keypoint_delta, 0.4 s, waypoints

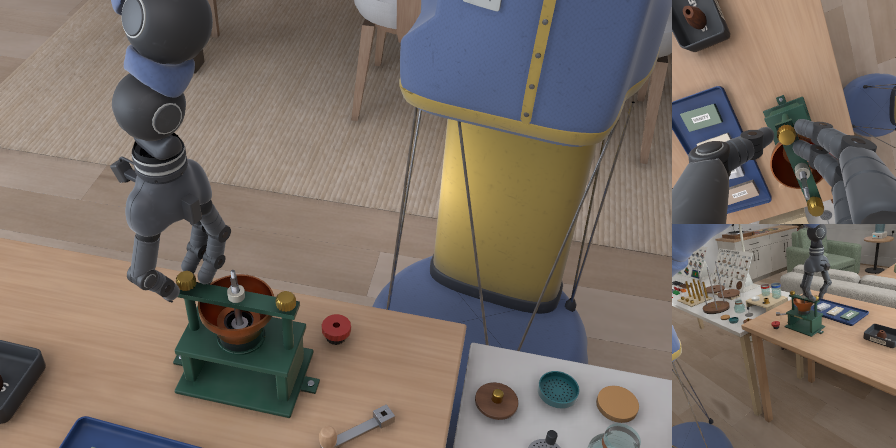R -201 740 725, 0 100 1, 62 -1 78, 25, tips 0 -25 177, 15 23 178, -15 23 178. Camera 925, 0 67 74, 100 0 0

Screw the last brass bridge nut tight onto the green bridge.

R503499500532501494465501504t500500500i500500501m500500500
